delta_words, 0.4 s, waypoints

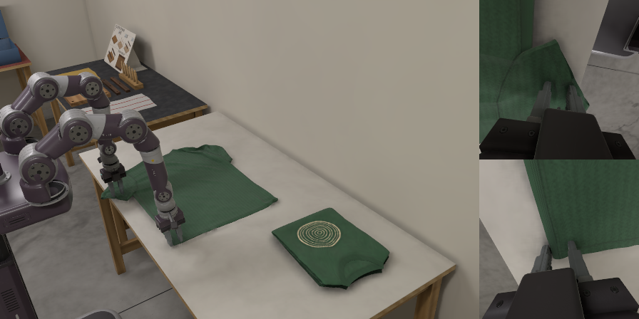R -308 1122 1377, 5 100 3, 84 -6 53, 31. L -600 1122 1719, 0 100 -1, -85 -1 -53, 28. Base. Camera 1137, -3 50 87, 100 6 0

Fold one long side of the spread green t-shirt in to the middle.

R down 2 tipaway 0 close 11 L down 2 tipaway 0 close 8 B500500500
